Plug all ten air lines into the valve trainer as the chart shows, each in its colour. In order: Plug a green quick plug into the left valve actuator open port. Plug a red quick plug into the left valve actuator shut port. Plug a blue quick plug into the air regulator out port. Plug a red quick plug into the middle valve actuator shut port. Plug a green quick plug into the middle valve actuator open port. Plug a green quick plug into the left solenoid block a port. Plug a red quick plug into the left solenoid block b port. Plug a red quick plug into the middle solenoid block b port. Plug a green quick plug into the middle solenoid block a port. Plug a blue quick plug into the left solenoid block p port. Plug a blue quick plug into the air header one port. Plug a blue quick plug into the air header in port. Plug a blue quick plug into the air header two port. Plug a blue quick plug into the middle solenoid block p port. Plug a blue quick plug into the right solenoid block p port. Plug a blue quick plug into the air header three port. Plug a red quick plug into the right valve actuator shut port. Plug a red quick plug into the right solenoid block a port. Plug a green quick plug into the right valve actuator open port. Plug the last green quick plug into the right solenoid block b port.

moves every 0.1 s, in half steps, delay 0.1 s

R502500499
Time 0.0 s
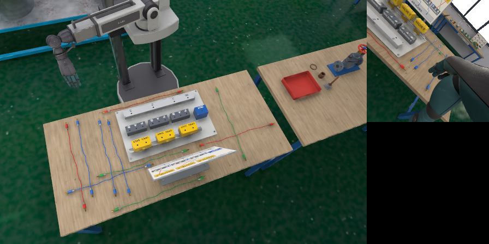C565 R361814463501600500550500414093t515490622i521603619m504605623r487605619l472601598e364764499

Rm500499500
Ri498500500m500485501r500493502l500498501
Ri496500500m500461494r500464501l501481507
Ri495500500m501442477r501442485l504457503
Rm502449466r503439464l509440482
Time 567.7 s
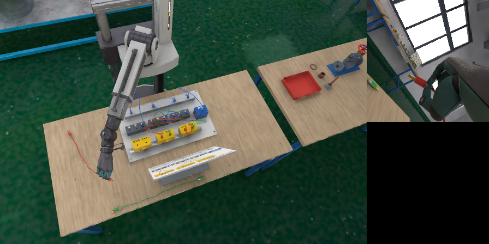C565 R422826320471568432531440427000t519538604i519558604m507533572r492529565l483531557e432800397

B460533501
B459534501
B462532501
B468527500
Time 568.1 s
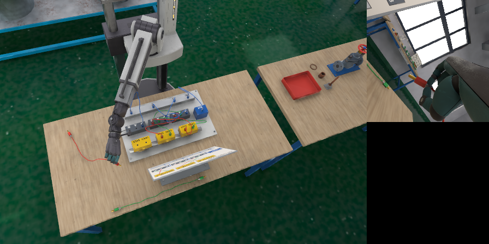C565 R430826341471567432532439427000t518538604i519558604m507533572r492529565l483531557e439800418

B477519500
B487510500
hold
hold
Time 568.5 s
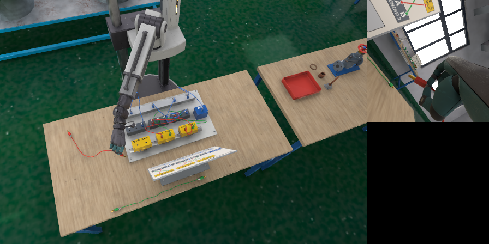C565 R433826348471567432532440427000t518538604i519558604m507533572r492529565l483531557e442800425

hold
hold
hold
hold
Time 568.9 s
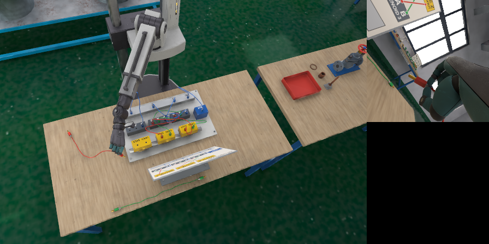C565 R432826349471567432532439427000t518538604i519558604m507533572r492529565l483531557e442800425

R513494506498490513500
R525488516497478527500
R532484523495470534500
R534486524495468538500t500506496i501496498r500500499
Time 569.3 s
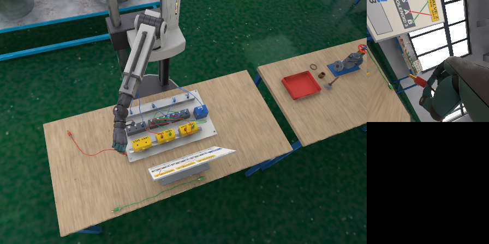C565 R436823351470561427550444433000t518538604i519558604m507533572r492529565l483531557e442799429

R535488526495466538500t500507496i501495498m500500499r500500498l500500501
R535488526495464538500t500507496i501494497
R534490524496464537500t501508496i501493497m500500498l501500500
R534494524496464537500t501508495i501492496
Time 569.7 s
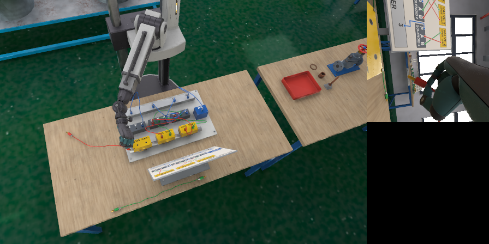C565 R444820356474551418578460451000t518539603i519557604m507533571r492529565l483531557e441796433

R534496524496464537500t501509495
R533498522496464536500t500508496i502491494
R533502522496462536500
R531504521496462536500
